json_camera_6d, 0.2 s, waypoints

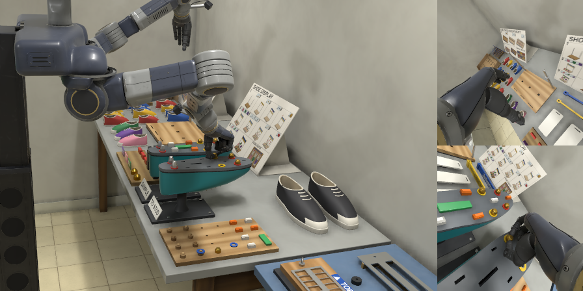R -10 41 1680, -3 92 38, 60 -29 75, 5, tips 17 33 106, 19 60 108, 7 45 63, -10 42 56, -22 42 51. L -133 -399 2075, -6 94 33, -1 33 -94, 96, tips 15 12 123, 21 -106 124, 4 -106 125, -13 -107 122, -28 -104 102. Base. Camera 753, 6 -94 -33
{"right": {"position": [-0.010, 0.041, 1.680], "rotation": [-0.801, -0.248, 0.544, 0.597, -0.288, 0.749], "gripper": 0.005, "thumb": [0.017, 0.033, 0.106], "index": [0.019, 0.060, 0.108], "middle": [0.007, 0.045, 0.063], "ring": [-0.010, 0.042, 0.056], "little": [-0.022, 0.042, 0.051]}, "left": {"position": [-0.133, -0.399, 2.075], "rotation": [0.998, 0.062, 0.006, -0.015, 0.329, -0.944], "gripper": 0.096, "thumb": [0.015, 0.012, 0.123], "index": [0.021, -0.106, 0.124], "middle": [0.004, -0.106, 0.125], "ring": [-0.013, -0.107, 0.122], "little": [-0.028, -0.104, 0.102]}, "base": [0.000, 0.000, 0.000]}

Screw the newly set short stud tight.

{"right": {"position": [-0.011, 0.041, 1.681], "rotation": [-0.561, -0.304, 0.770, 0.828, -0.192, 0.527], "gripper": 0.000, "thumb": [0.019, 0.042, 0.101], "index": [0.020, 0.051, 0.103], "middle": [0.007, 0.045, 0.063], "ring": [-0.011, 0.042, 0.057], "little": [-0.021, 0.041, 0.052]}, "left": {"position": [-0.133, -0.399, 2.076], "rotation": [0.998, 0.061, 0.004, -0.016, 0.328, -0.944], "gripper": 0.096, "thumb": [0.015, 0.012, 0.123], "index": [0.021, -0.106, 0.124], "middle": [0.004, -0.106, 0.125], "ring": [-0.013, -0.107, 0.122], "little": [-0.028, -0.104, 0.102]}, "base": [0.000, 0.000, 0.000]}
